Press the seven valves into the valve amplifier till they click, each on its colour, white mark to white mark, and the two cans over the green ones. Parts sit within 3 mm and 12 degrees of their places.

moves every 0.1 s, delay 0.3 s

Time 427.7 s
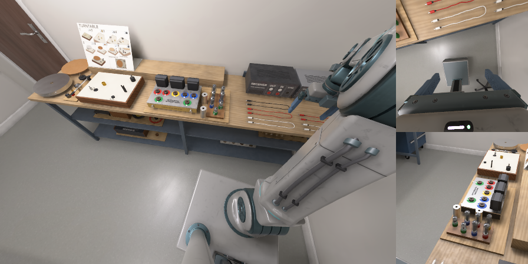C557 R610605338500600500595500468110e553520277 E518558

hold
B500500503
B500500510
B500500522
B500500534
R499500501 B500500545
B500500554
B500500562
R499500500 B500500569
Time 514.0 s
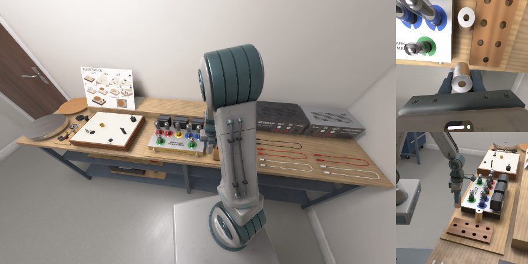C548 R516653363500600500600500504040e514528308 E490548

R460472525
R461482524
R468498521
R475512516
R486527508
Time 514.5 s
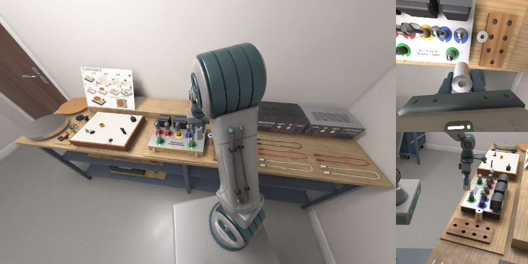C548 R499634374501600500600499504040e511526301 E490548

R495536503
R501536500
R502530500
R501521499
R500514499
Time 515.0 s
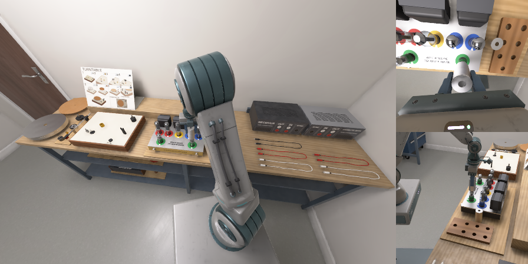C548 R490644379501600500600499504040e503532310 E490548

R500506500
hold
hold
R501501499501500500500
R501503499502500500500
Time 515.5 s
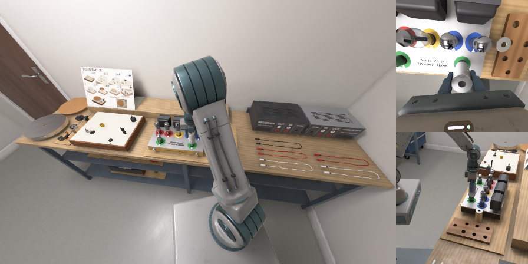C548 R491652379500600500600500504040e501535315 E490548

R501506500
R500508500
R500507500
hold
hold
hold
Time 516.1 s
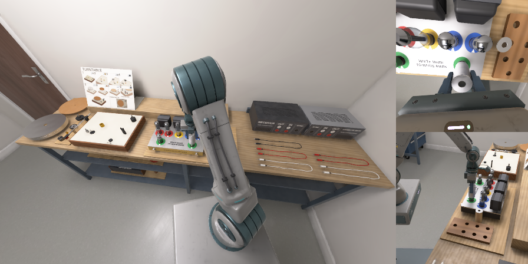C548 R491654379500600502600500504040e500536315 E490548

R500506500
R500512500
R501515500
R501514500
R501511500
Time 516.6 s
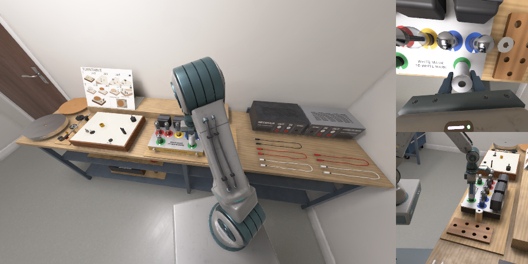C548 R491656379500600502600500504040e500536316 E490548

R500510500
R500509500500500499500
R501511500
R501512500
hold
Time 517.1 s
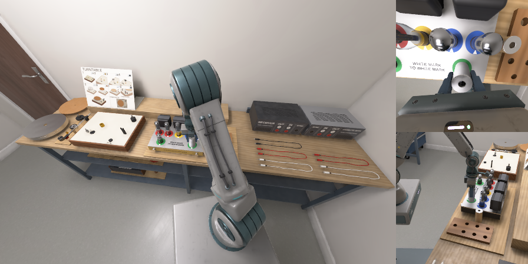C548 R491661379500600501600500504040e499539320 E490548

R501509500
R501505500
R501504500
hold
hold
R501500500
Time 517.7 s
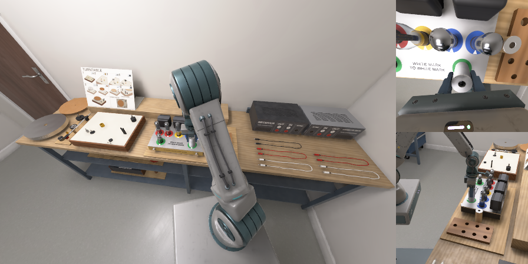C548 R491661379500600501600500504040e499539320 E490548

R501498500
R501497500
hold
hold
R501498500500500499518
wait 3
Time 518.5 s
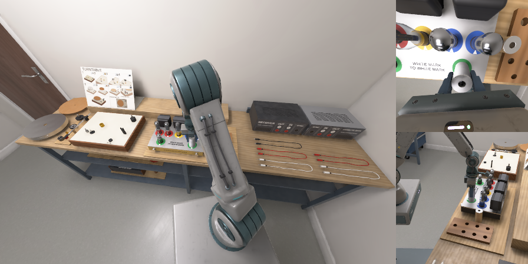C548 R491661379500600501600500504040e499539319 E490548

hold
hold
hold
R500492500
R500481501500499501500
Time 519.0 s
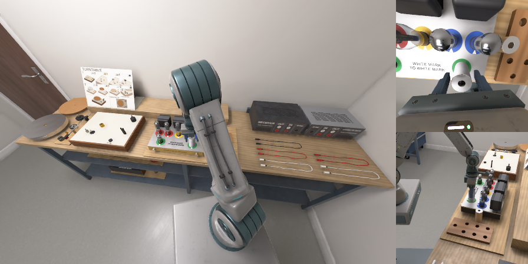C548 R491661379501600501600499504058e499539319 E490548

R502468501500497501500
R506463503499494500500
R515470508499489500500e512490491
R524481513500484500500
R529492515500481500500
R528498514500481500500
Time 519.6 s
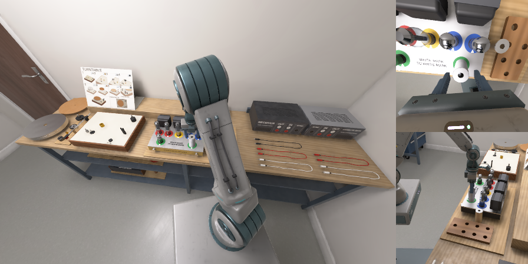C548 R492650379500600501600500508058e502534314 E490548

R526503513500481499500
R525506513500481499500
R524510512500480500500
R523512512500480500500
R523515512500480500500
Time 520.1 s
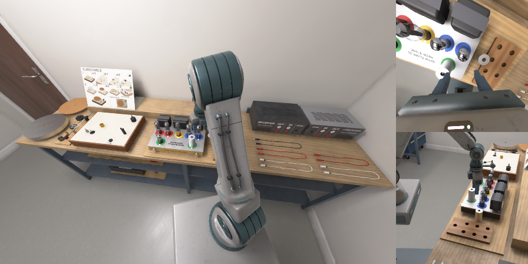C548 R505645386500600501593499538058e509534316 E490548

R522518511500481500500
R519524509500482500500
R515526507500484500500
R508523505500489500500
R504516502500494500500
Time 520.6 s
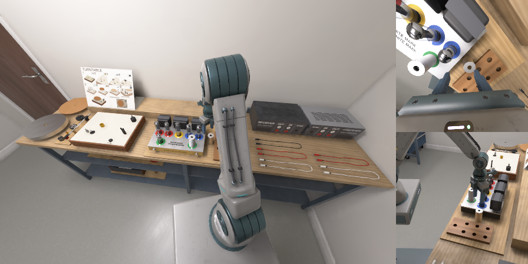C548 R517652392500600501574499567058e516537325 E490548

R501508500
R500502500500499500500
R500500500
R500500500
R500502500
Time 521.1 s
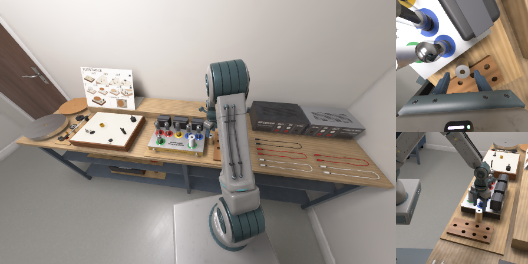C548 R521662394500600500561499579058e518542332 E490548

R501508500
R502517500500500499500
R502526500
R500529500
R500524500
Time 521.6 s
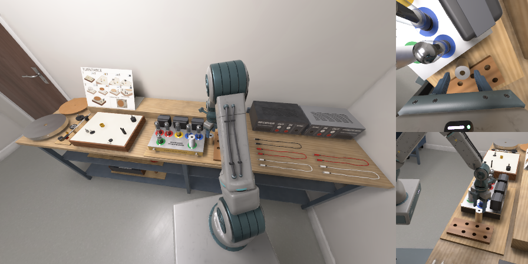C548 R521664394500600501561499579058e519543333 E490548

R500515500
R500507500
hold
hold
R500500500500500500471
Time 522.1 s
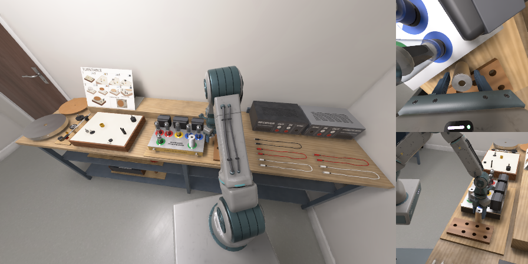C548 R521675395501600500561499579058e518549339 E490548

hold
hold
hold
hold
hold
